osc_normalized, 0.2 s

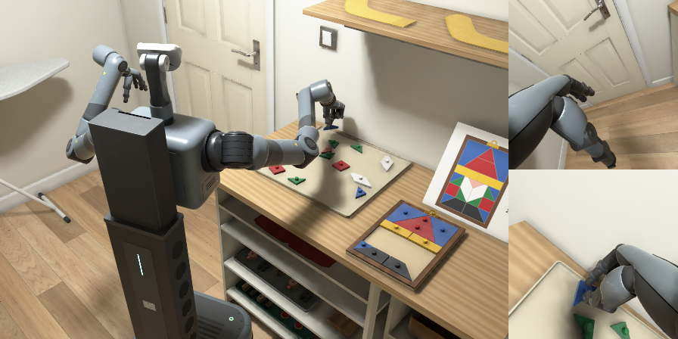R 773 -306 77, 0 -1 -100, 96 -29 0, 2, tips 17 32 124, 24 57 125, 6 44 70, -13 41 62. L 451 427 228, 0 0 -100, -100 0 0, 96, tips 17 13 122, 29 -106 123, 6 -107 125, -18 -107 121. Base. Camera -999 -796 1105, 74 36 -57, 42 -91 -3

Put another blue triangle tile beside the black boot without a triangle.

[-0.199, -0.135, 0.024, -0.003, -0.005, -0.147, 1.00, 0.000, 0.000, 0.000, -0.007, -0.006, -0.005, 0.000, 0.000, 0.000, 0.000, 0.000, 0.000, 0.000, 0.000, 0.000, 0.000, 0.000, 0.000, -1.00, 0.000, 0.000, 0.000, 0.000, 0.000, 0.000, 0.000, 0.000, 0.000, 0.000, 0.000, 0.000, 0.000, 0.000, 0.000]
